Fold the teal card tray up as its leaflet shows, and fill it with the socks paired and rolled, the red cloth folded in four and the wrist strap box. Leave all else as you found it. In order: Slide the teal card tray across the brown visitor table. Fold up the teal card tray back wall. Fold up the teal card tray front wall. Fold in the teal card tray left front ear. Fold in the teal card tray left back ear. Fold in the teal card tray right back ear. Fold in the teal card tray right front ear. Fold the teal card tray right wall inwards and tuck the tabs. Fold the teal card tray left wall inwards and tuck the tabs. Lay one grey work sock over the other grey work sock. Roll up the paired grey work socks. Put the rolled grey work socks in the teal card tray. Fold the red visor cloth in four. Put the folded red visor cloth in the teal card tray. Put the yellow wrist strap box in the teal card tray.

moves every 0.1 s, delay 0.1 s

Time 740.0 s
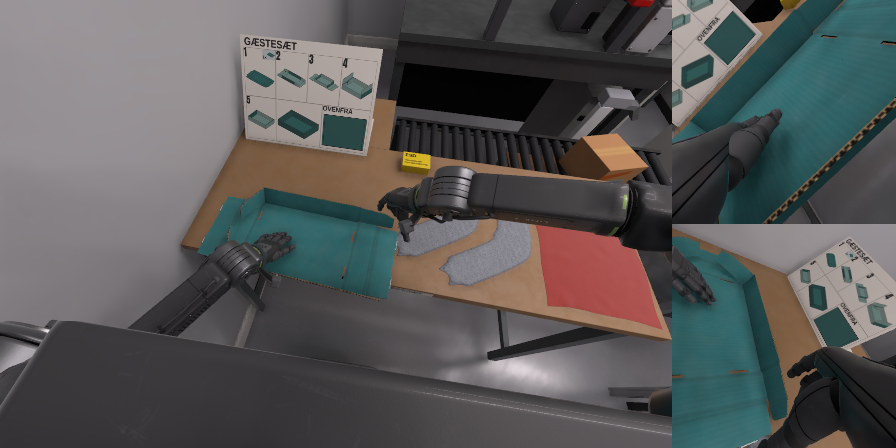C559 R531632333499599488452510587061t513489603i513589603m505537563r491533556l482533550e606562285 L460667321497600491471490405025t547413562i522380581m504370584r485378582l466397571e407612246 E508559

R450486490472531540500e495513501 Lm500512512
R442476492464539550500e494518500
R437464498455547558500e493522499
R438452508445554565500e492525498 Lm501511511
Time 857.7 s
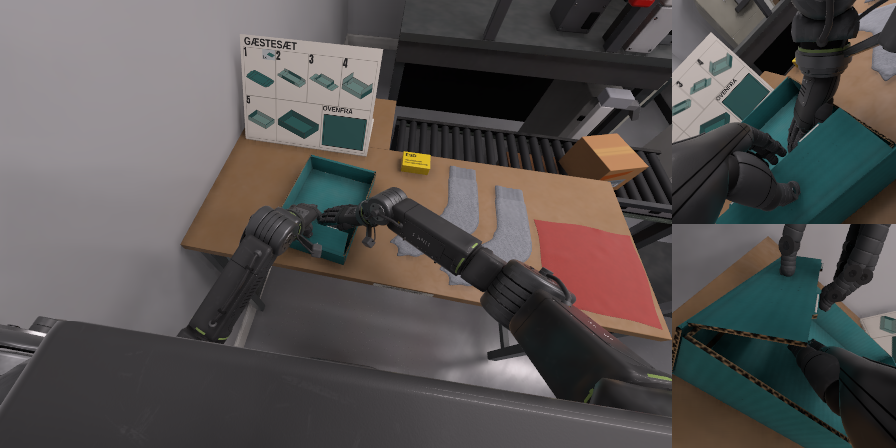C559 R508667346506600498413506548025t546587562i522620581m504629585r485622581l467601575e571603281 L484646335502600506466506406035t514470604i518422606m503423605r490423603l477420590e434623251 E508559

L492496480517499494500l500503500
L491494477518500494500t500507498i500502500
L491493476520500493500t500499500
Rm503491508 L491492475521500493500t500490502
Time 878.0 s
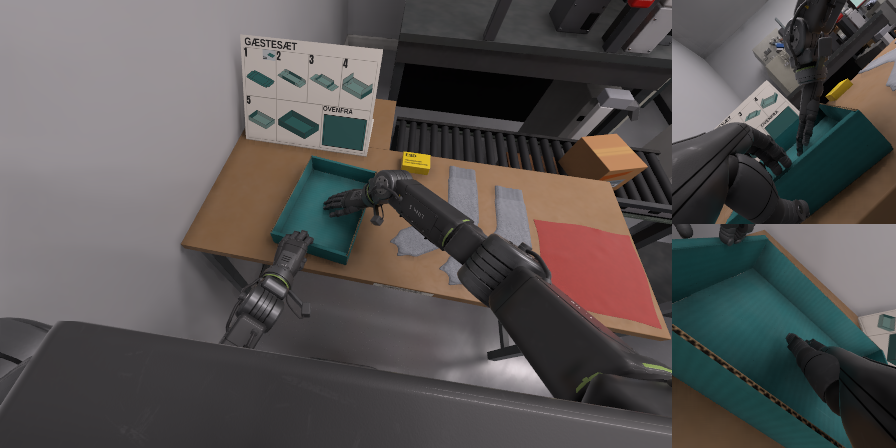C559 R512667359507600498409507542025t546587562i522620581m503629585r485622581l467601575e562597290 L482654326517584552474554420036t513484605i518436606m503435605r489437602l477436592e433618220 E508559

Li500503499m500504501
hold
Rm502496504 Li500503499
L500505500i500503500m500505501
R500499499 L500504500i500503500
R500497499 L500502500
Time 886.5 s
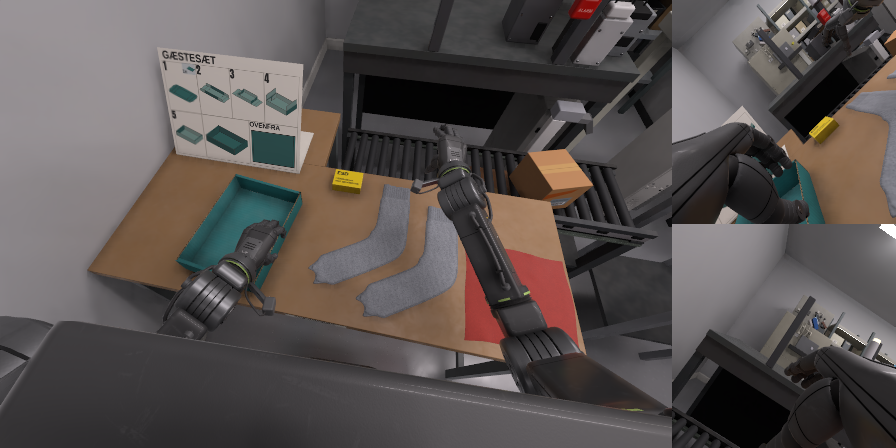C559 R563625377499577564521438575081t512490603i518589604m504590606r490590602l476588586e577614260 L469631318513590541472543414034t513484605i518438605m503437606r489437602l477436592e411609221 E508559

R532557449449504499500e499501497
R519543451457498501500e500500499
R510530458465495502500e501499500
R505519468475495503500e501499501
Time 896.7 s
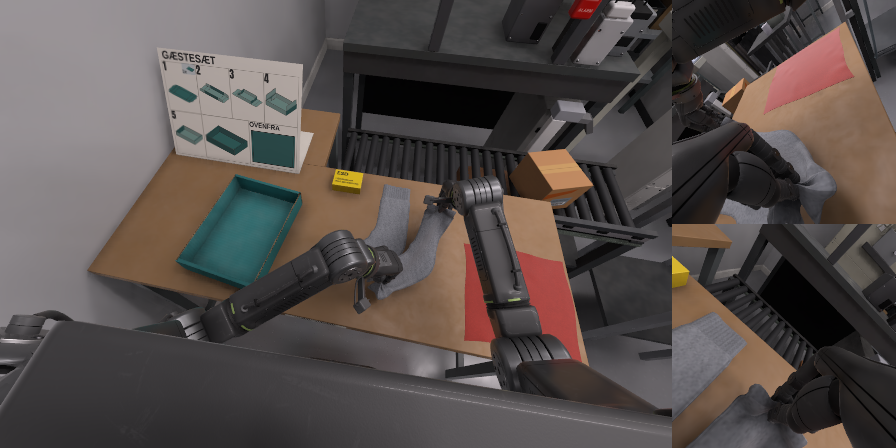C559 R568647355500600499522501598000t513533605i518543606m504542606r490539602l476540592e573616258 L525647305500600500407500464000t511467605i519458606m504457606r489461603l477460592e438621268 E508559

R482475511 L482475511e479486529
R481476511e498492518 L481477511e477483530
R483480510e503491517 L483480509e479483527
R487484507e506491514 L487485507e483485522
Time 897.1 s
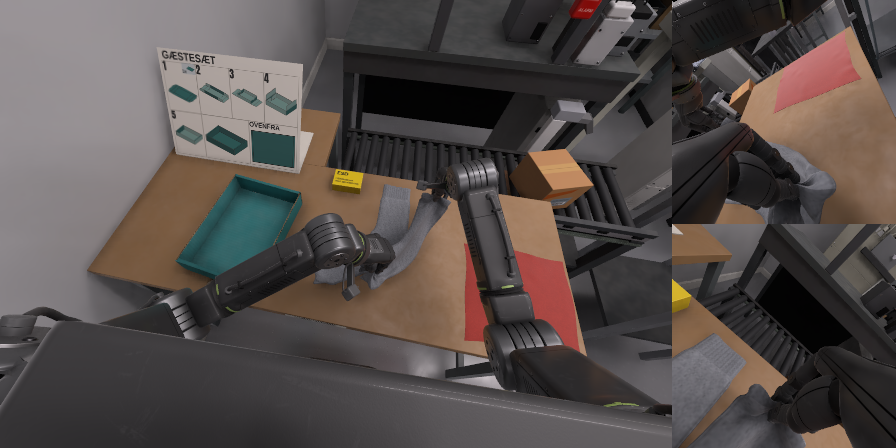C559 R563639358500600499522501598000t513533605i518543606m504542606r490539602l476540592e571615263 L520639309500600501407500464000t511467605i519458606m504457606r489461603l477460592e432617275 E508559

R492490504 L492490504
hold
hold
hold
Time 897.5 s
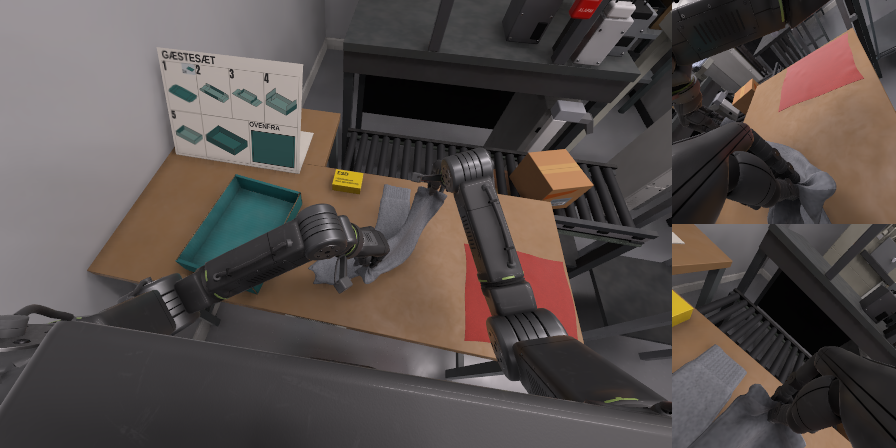C559 R560636360500600499522501598000t513533605i518543606m504542606r490539602l476540592e573613266 L518636310500600500407500464000t511467605i519458606m504457606r489461603l477460592e428613280 E508559

R500499499
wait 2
R497501501 L497502501e495497503
R493503504 L493504504e490494506
R487507507e497496508 L487508507e483489509
R483510510e499494511 L483510510e480489507
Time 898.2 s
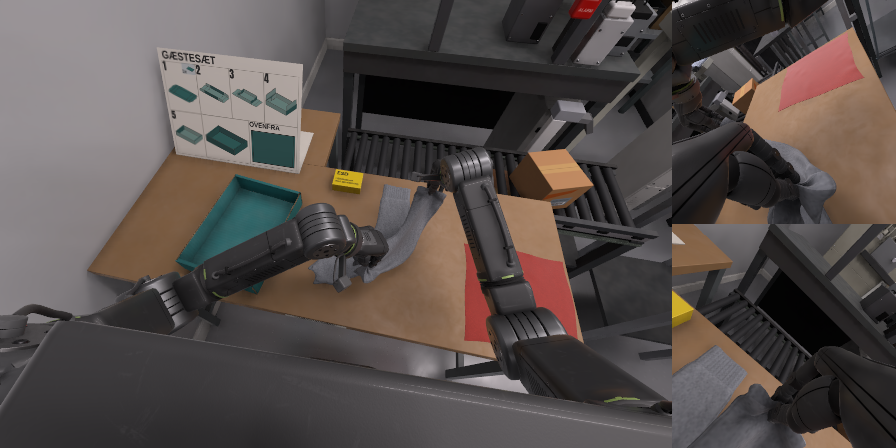C559 R559637360500600499522501598000t513533605i518543606m504542606r490539602l476540592e572612267 L517637311500600500407500464000t511467605i519458606m504457606r489461603l477460592e427613281 E508559

R481512512e498493512 L481512512
R481513512e498493513 L480513512
R481514511e499492513 L481515512
R482515511e501491513 L482516511
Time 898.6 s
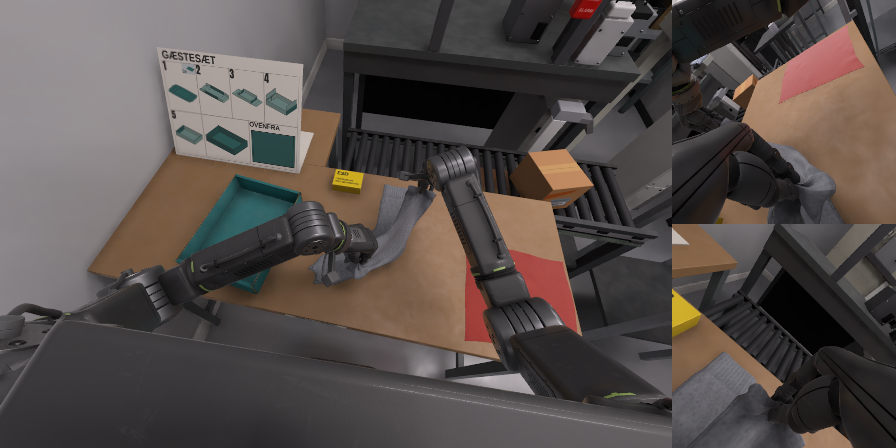C559 R554640364500600499522501598000t513533605i518543606m504542606r490539602l476540592e572611270 L512640314500600500407500464000t511467605i519458606m504457606r489461603l477460592e421610282 E508559

R484517509e502491513 L483517510
R486517509e499492511 L485518509
R487518508e498493510 L487518508
R489518507e498493510 L488519507
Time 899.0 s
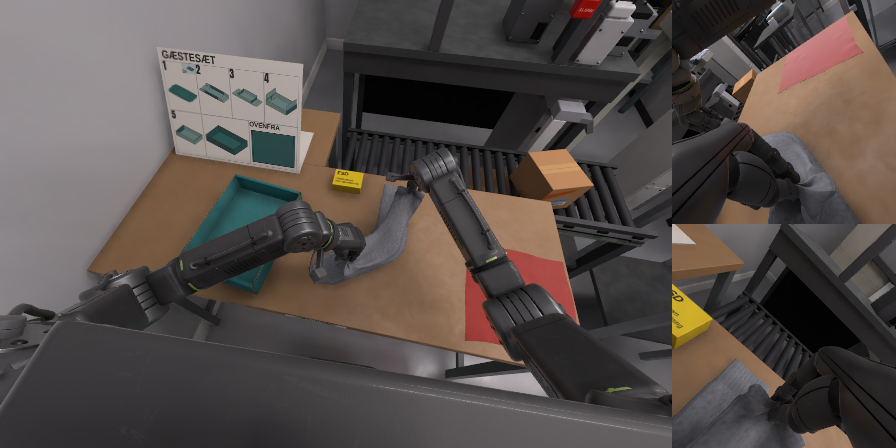C559 R550644367500600499522501598000t513533605i518543606m504542606r490539602l476540592e572608274 L507644317500600500407500464000t511467605i519458606m504457606r489461603l477460592e417608281 E508559

R490519506e497494509 L490520506
R492519505 L491520505
R493520504 L492520504
R493519503 L493519503
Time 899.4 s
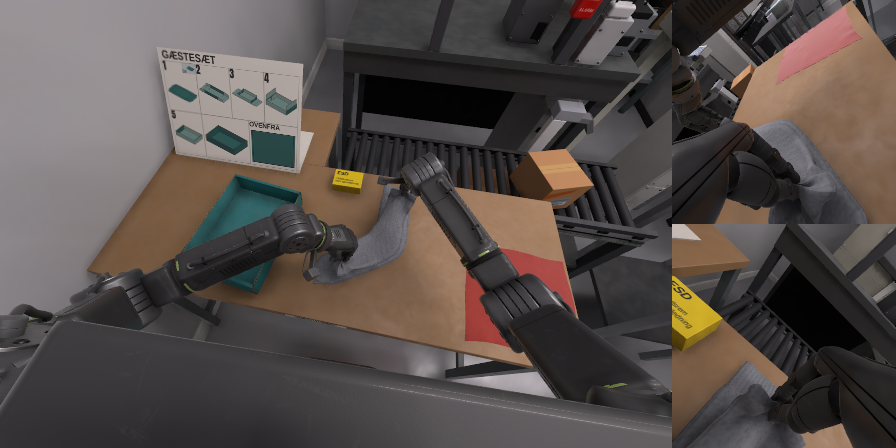C559 R546651369500600499522501598000t513533605i518543606m504542606r490539602l476540592e571606277 L504651320500600500407500464000t511467605i519458606m504457606r489461603l477460592e415608280 E508559

R495518502 L495518502
R496517501 L496517502
R497516500 L497516501
R499514500 L498515500
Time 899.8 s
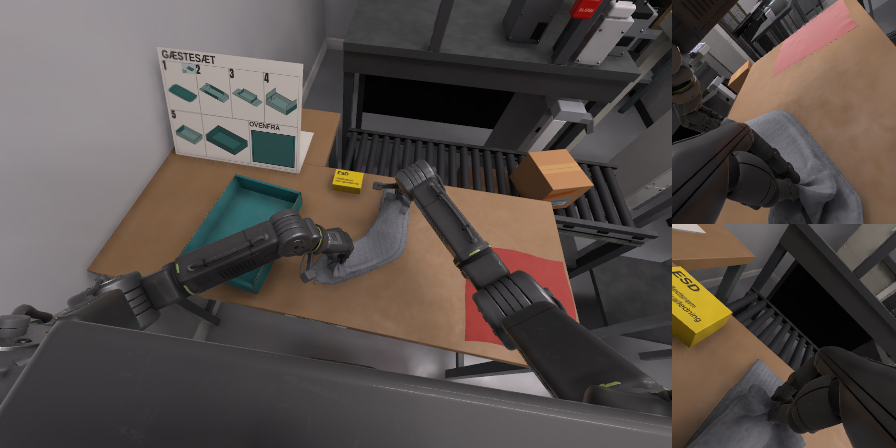C559 R544657371500600499522501598000t513533605i518543606m504542606r490539602l476540592e568606278 L502657321500600500407500464000t511467605i519458606m504457606r489461603l477460592e415608278 E508559

R499511500 L499512499
R499508500 L500509499
R500505499
hold
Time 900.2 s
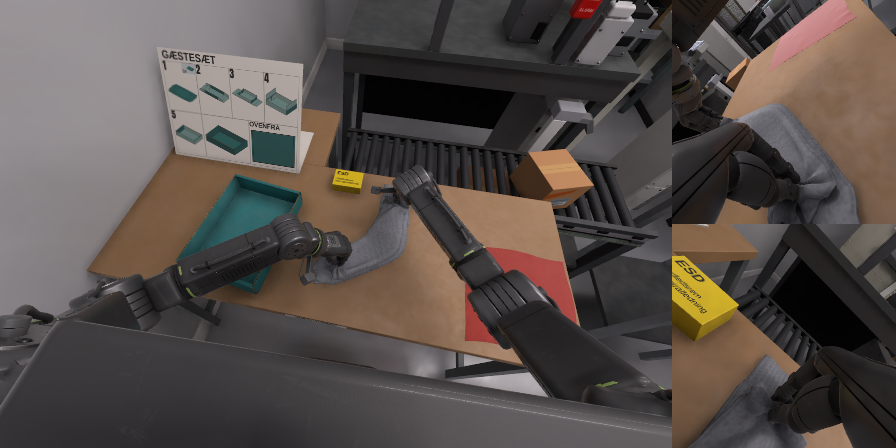C559 R544661371500600499522501598000t513533605i518543606m504542606r490539602l476540592e566606278 L501661321500600500407500464000t511467605i519458606m504457606r489461603l477460592e415609278 E508559

L500501499
R500500499
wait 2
R500500500t506541473 L499500499t508458472i496525486l500499500
R501500501t504529484i498486493m500496496r499507501l498506501 L498501499t505471484i498514493m500504496r499493501l498494501
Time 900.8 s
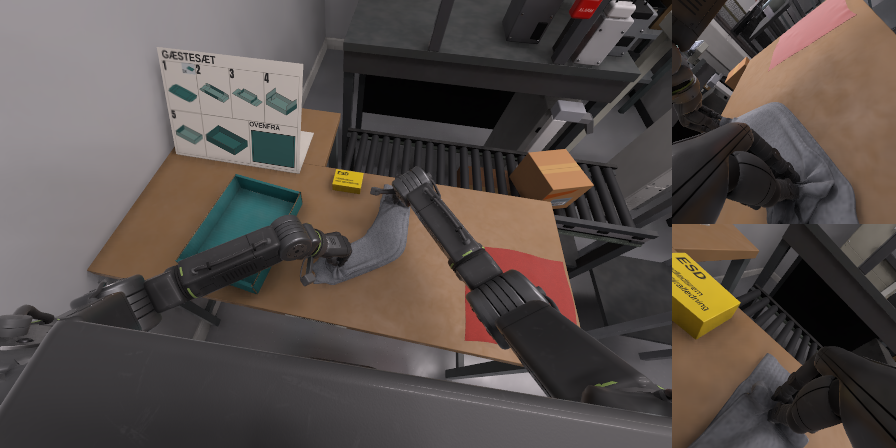C559 R544662371500600499522501598000t513533605i518543606m504542606r490539602l476540592e566607278 L501662321500600500407500464000t511467605i519458606m504457606r489461603l477460592e415609278 E508559

R501501502t501500498i500507500m499514501r499518502l498519502 L497501498t502500498i499490501m500488500r499482502l497480502
R502501502t500478500i500522501m500525501r499528500l499526500 L497501498t502521500i500475501m500479500r500473500l499474501
R502500503t500474500i499525499m500521500r500521499l502524499 L497500497t503526500i501477500m501476500r501477499l501476499
R502500503t500475500i499522498m500515499r501511498 L497500497t501527500i501480498
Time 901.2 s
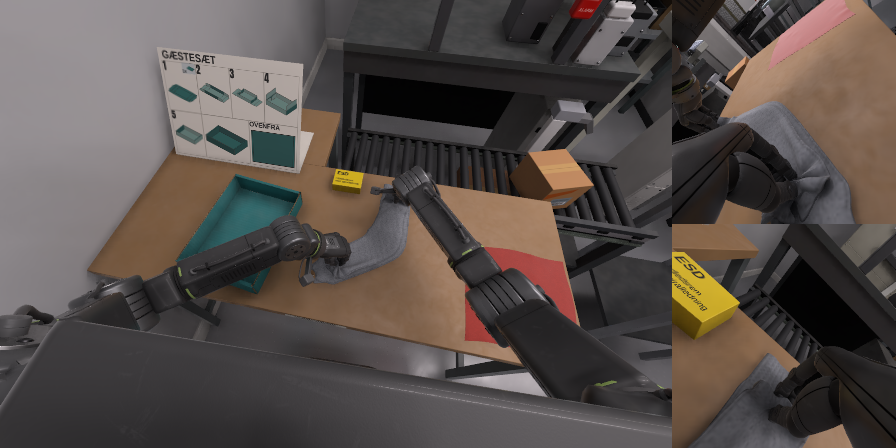C559 R544662372500600499522501598008t513531604i518550606m503553606r489554604l474556594e566606279 L501662321500600500407500464007t512468604i517449607m503447606r488446604l474444594e414609277 E508559

R502499503t500489499i499509498m500507498r501506499 L497500497t500517498i500488497m500492499r501493499l502493498
R502499502t500498500i500502500m500504500l501502499 L497500497i500496499
R502499502t500501500 L497499497t499500500i500501500
R501499502 L497499497t500496501r500502500l500501500
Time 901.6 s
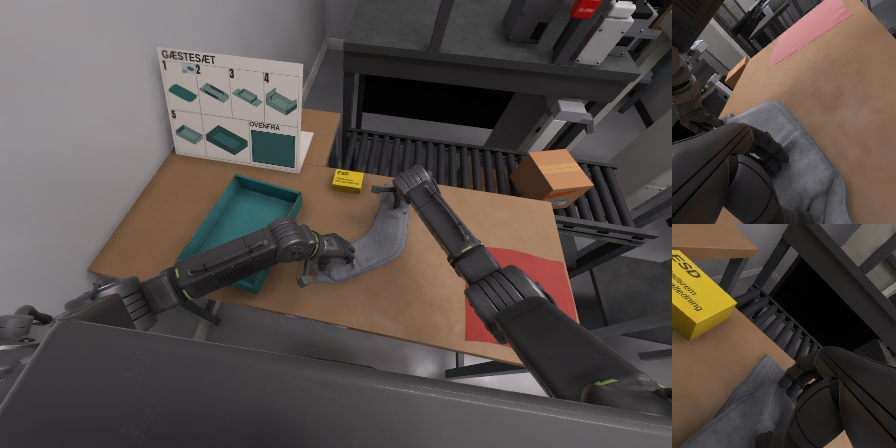C559 R544662373500600499522501598048t513509604i517569605m503568605r489568602l477570592e565605280 L500662320500600500407500464052t513495604i518429604m504431605r490431602l477429592e414609277 E508559

R501499503r500501500 L497499497t501483500i500508500m500504500r500505500l500505500
R502499503 L497500497t502472496i499514499m500507499
R502499503 L497500497t502470493i499516498m500510499r500505500l500505500
R502499502 L497500497t501483496m500509499r500508500l500507500
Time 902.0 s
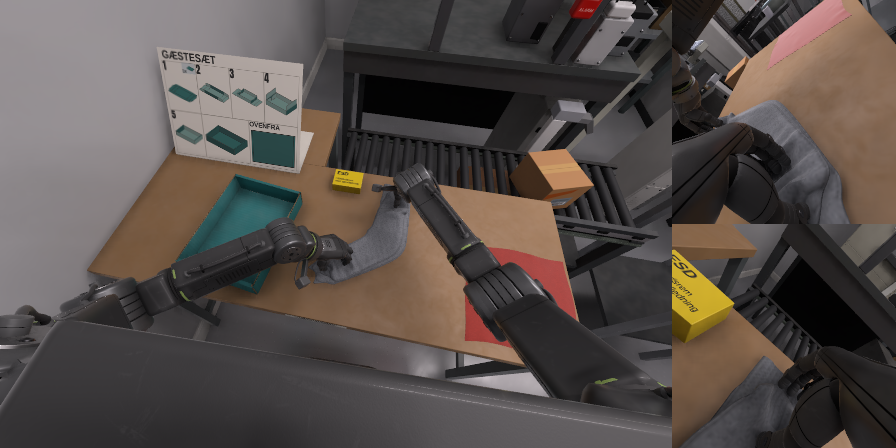C559 R545662374500600499522501598047t513510604i518569605m503569606r489569602l477571592e565605281 L499662320500600500407500464040t513486604i518434605m503433605r490434602l477432592e413608276 E508559

R502499502 L497499497t500497500m500507500r500510500l499510500
R502500502 L497499497t499506503i501502501m500505501r500510500l500510500
Lt499508503i501500501l500507500
Lm500502500r500505500l500505500
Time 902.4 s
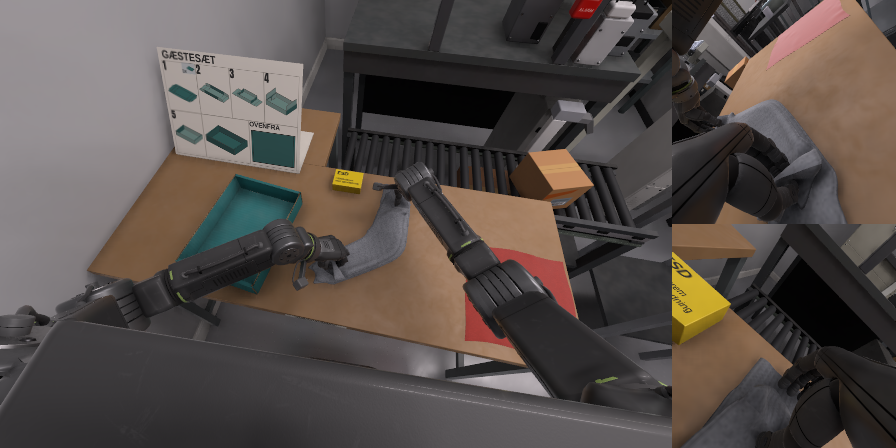C559 R545662375500600499522501598047t513510604i518569605m503569606r489569602l477571592e565604282 L498662319500600500407500464008t514467601i517448603m503444604r490444602l477443592e412608276 E508559

Lt499504502m500502500r500504500l500504500
Lt500503501i500500501
R500499499 Lt500503501
Lr500502500l500502500
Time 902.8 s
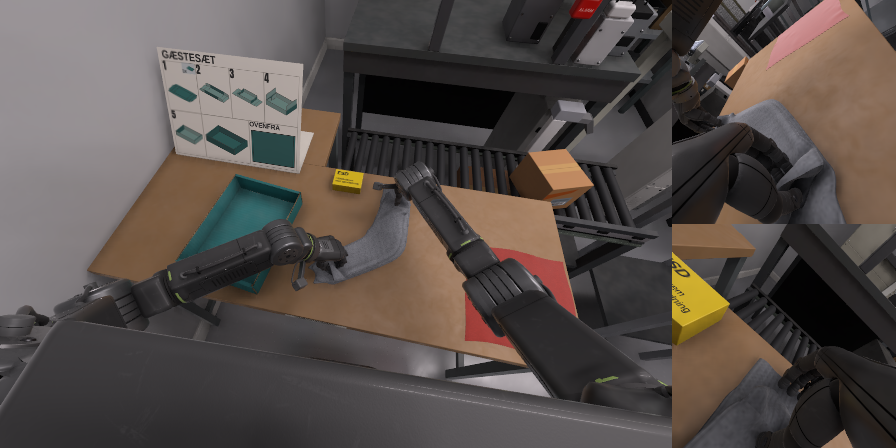C559 R545662375500600499522501598047t513510604i518569605m503569606r489569602l477571592e564604282 L497662319500600500407500464014t513473604i518447605m503446605r490450602l477449592e411608275 E508559

R500498499 L500499499m500501500
R500493499 L499494498
R500487499 L497488498
R500482499 L496482497
R500480498 L496480497
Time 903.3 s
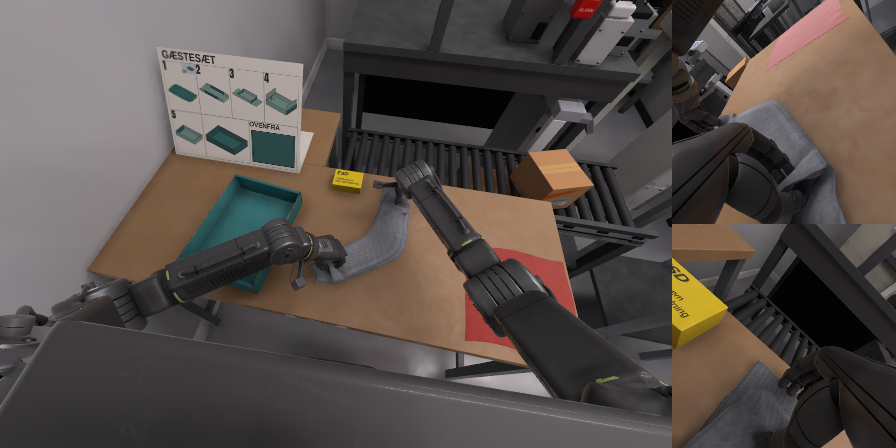C559 R545661375500600499522501598047t513510604i518569605m503569606r489569602l477571592e565604282 L497661319500600500407500464015t513475604i518447605m504447605r490452602l477450592e411607275 E508559

R500485499 L497485497t500503500i500496500m500496500r500492500l500493500
R501491499 L499491498t500509500i500491500m500491500r500487500l499486500
R501496499 L500496499t500514500i500486500m500486500r500482500l499486501
Li500488500m500488500l499485500
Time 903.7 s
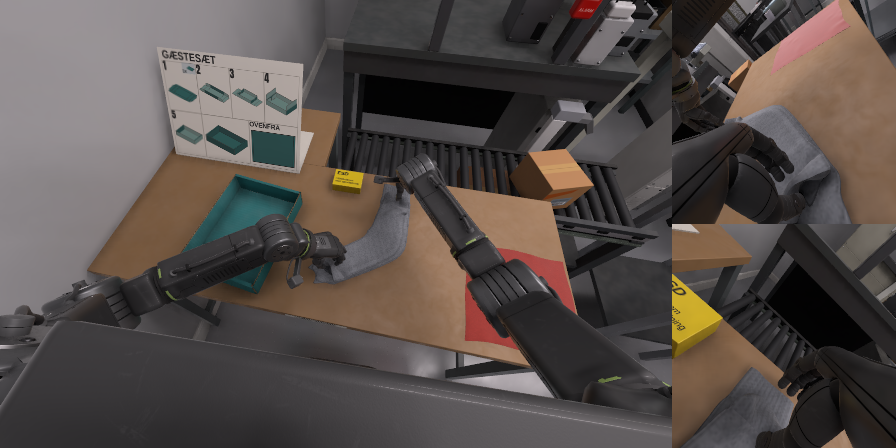C559 R545656375500600499522501598047t513510604i518569605m503569606r489569602l477571592e566604282 L496656318500600500407500464025t513480604i518442605m503442605r490443603l477441592e409606276 E508559

Lt500508500i500492500r500491500l500491500
hold
hold
L500501499500500499500t500503500i500498500m500497500r500497500l501497500
L500503500501500498500i500498500
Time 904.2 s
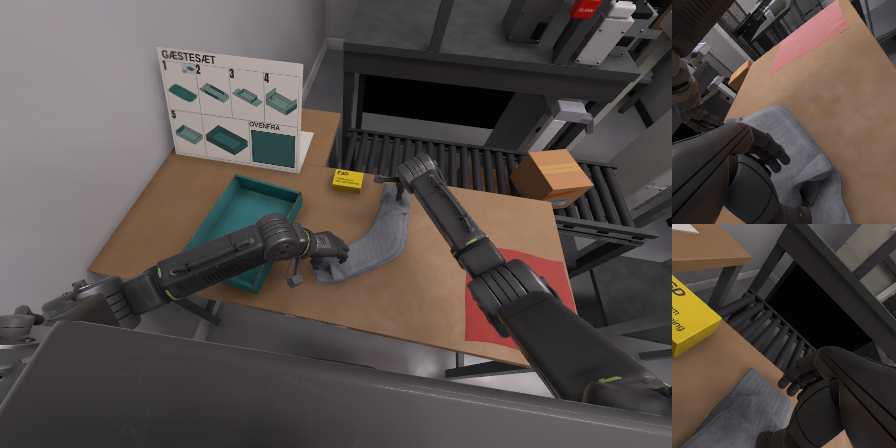C559 R545656375500600499522501598047t513510604i518569605m503569606r489569602l477571592e566604282 L496656318500600500407500464046t513490604i518432605m503432605r490431603l476430592e409606276 E508559

L499506500501500497500
L499508501502500496500
L499509500
L500510500501500497500
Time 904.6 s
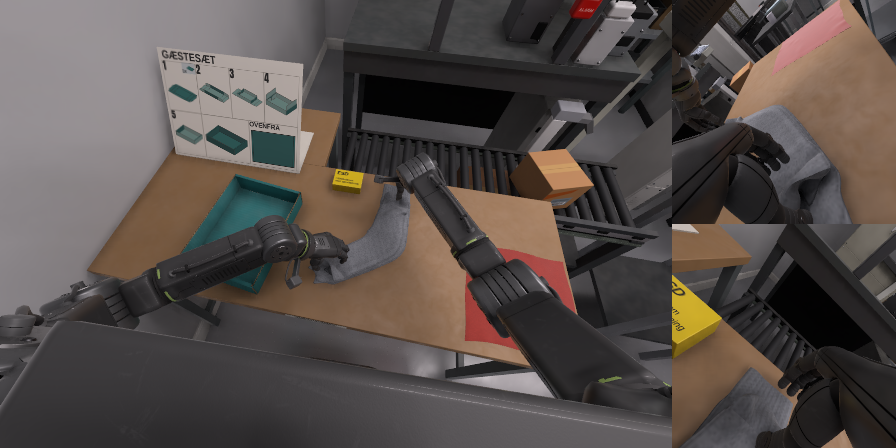C559 R545656375500600499522501598047t513510604i518569605m503569606r489569602l477571592e566604282 L496657319502600501407503464050t513492604i518430605m503429605r490429603l477427592e408606275 E508559

L500509500501500498500
L501509499
L501508499
L500507499
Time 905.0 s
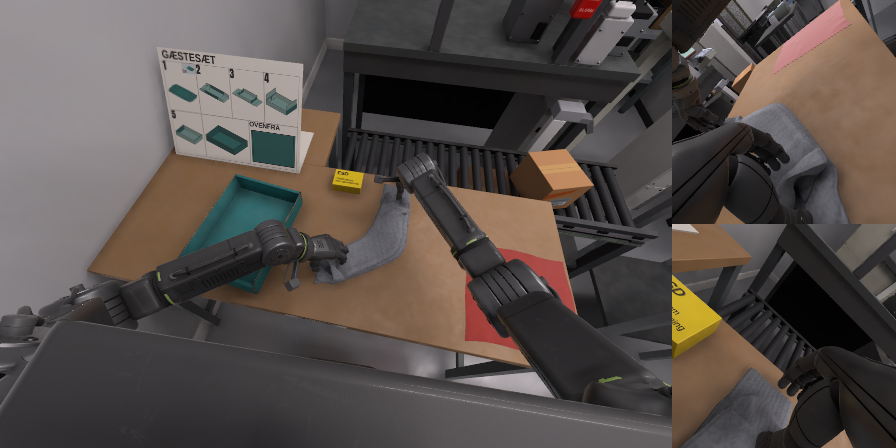C559 R545656375500600499522501598047t513510604i518569605m503569606r489569602l477571592e566604282 L496660319505600502407506464050t513492604i518430605m503429605r490429603l477427592e408606274 E508559

L500506499
hold
hold
L500501499
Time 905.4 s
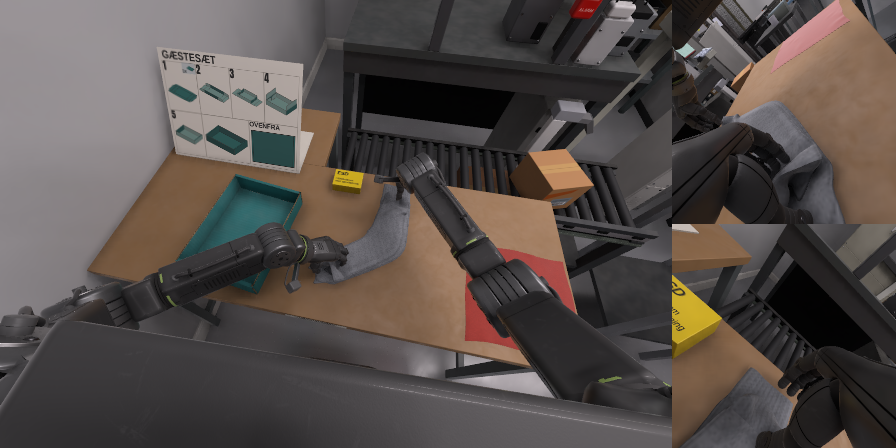C559 R545656375500600499522501598047t513510604i518569605m503569606r489569602l477571592e566604282 L496662319505600502407506464050t513492604i518430605m503429605r490429603l477427592e409607274 E508559

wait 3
L500501499
hold
hold
L500501499
Lt500500501
Lm500500501
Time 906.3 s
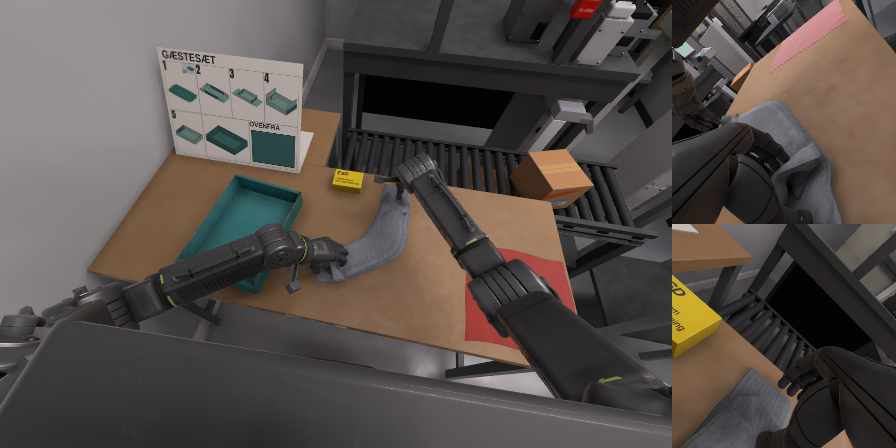C559 R545656375500600499522501598047t513510604i518569605m503569606r489569602l477571592e566604282 L496663319505600502407506464050t513492604i518430605m503429605r490429603l477427592e409607274 E508559

hold
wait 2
L502501500t500498500i500503500m500503500r500503500l500502500
L503501500t500497500i500505500m500505500r500505500l500504500
L504501501i500505500m500505500
